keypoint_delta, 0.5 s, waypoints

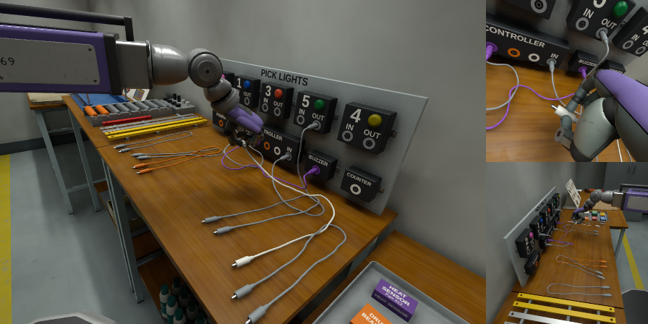R 18 264 590, -6 99 14, 98 4 18, 0, tips 18 38 104, 19 57 103, 7 33 70, -8 28 64, -17 31 56. Base. Camera 390, 3 46 89, 100 -6 0

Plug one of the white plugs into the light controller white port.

R470513535564493535561488512t504525476i505479482m500500500r500500499l500500501 B500500500
